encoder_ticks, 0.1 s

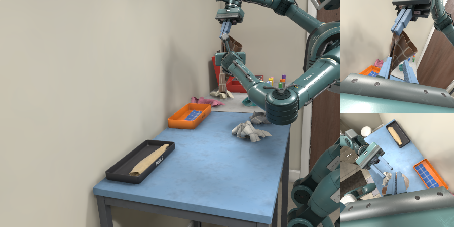R joints 129 24 -101 83 -48 67 -13, 485 12 414, 18 52 -84, 94 -34 -1, 2. L joints 52 56 -46 119 126 -27 -47, 451 62 337, 29 -96 0, -96 -29 -1, 32. Torso joints 373. Base. Camera 125 1398 499, 40 -87 -28, -92 -40 -7
3512,2323,897,2994,1498,2811,1903,2,2640,2685,1521,3404,3484,1739,1515,32,373,0,0,2048

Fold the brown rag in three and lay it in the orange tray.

3512,2323,897,2994,1498,2811,1902,0,2654,2679,1504,3408,3467,1751,1533,32,373,0,0,2048
